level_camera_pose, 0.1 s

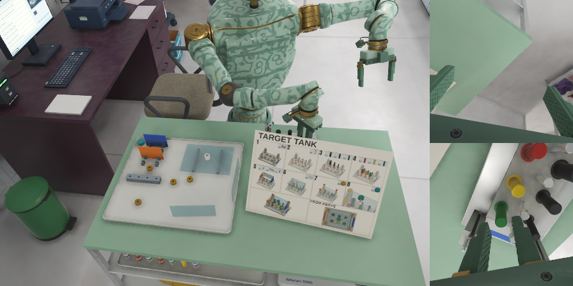R 265 948 899, 1 100 1, -59 0 81, 27. L 550 825 1053, 8 92 -38, 98 0 21, 110. Base. Camera 1056, -6 73 68, 100 8 0
R566737475501600501441500581027 L637706513508592462598500521110 B500500500

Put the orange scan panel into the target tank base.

R562731475501600501443500582044
